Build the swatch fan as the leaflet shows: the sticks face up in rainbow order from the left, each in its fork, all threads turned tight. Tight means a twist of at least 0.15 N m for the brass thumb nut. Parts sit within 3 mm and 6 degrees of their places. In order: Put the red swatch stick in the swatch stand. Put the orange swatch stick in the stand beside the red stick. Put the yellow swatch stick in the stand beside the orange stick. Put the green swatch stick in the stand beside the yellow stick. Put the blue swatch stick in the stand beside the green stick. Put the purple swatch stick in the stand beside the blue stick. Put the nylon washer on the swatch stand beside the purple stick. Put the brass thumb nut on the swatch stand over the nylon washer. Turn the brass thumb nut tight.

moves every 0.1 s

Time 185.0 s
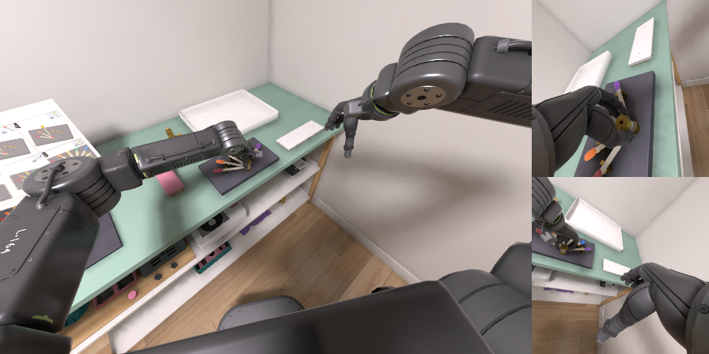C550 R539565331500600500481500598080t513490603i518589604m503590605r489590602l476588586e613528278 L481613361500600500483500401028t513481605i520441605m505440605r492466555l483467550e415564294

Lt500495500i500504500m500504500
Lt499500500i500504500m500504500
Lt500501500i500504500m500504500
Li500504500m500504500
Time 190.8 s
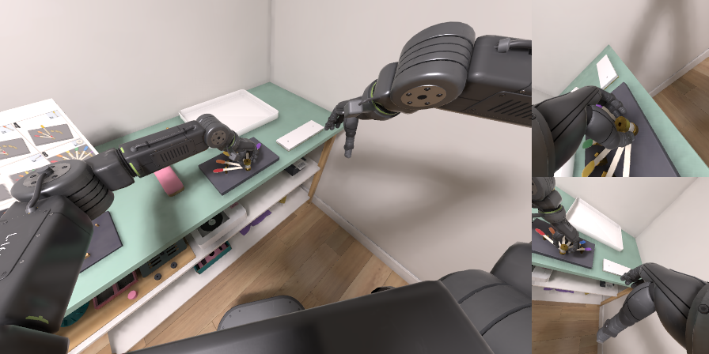C550 R539565331500600500481500598080t513490603i518589604m503590605r489590602l476588586e613528278 L482613360500600500428500430031t512483604i520439605m506440605r492466553l482467547e412564292

Lr500500502
Ll500500502
Lr500500501
Lr500500501
L499499499500497500500
L497499501500482501500
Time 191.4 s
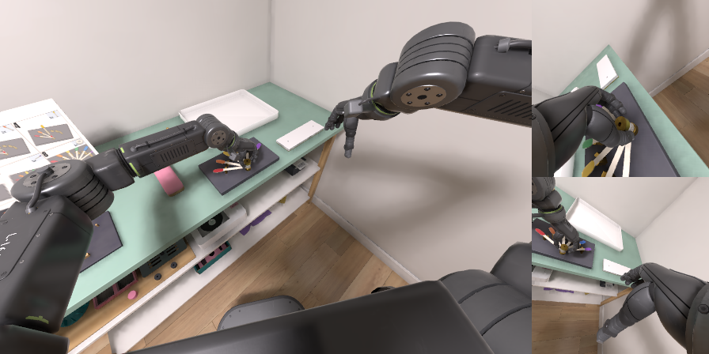C550 R539565331500600500481500598080t513490603i518589604m503590605r489590602l476588586e613528278 L482613360500600500429500430030t513482605i520440605m506440605r492466555l482467550e412564292

L495499503500466501500
L494499503501453501500
L495498503501451500500
L497498502502464500500
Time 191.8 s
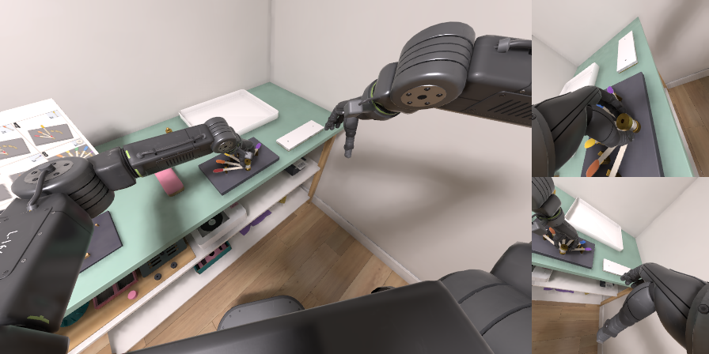C550 R539565331500600500481500598080t513490603i518589604m503590605r489590602l476588586e613528278 L481614361499600499460499408030t513482605i520440605m506440605r492466556l482467550e413563293

L499498501501480500500
hold
hold
Lt500499499
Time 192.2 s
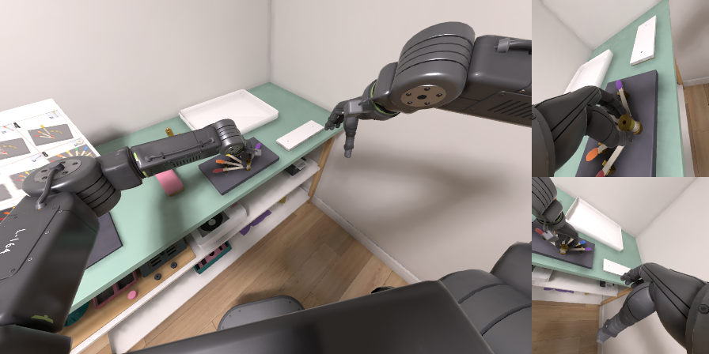C550 R539565331500600500481500598080t513490603i518589604m503590605r489590602l476588586e613528278 L480613362500600500484500401030t512483605i520440605m506440605r492466556l482467550e415563294

hold
L501499498
L502499496501501500500
L503499495
hold
